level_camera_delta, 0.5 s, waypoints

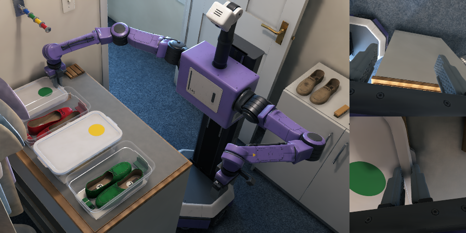R -460 1367 1478, 0 100 0, 71 0 71, 16. L 319 1224 809, 0 100 0, -71 0 -70, 94. Base. Camera 2204, 8 72 69, 99 -11 0

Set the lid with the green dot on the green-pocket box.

R527373506499500502484 L500500500
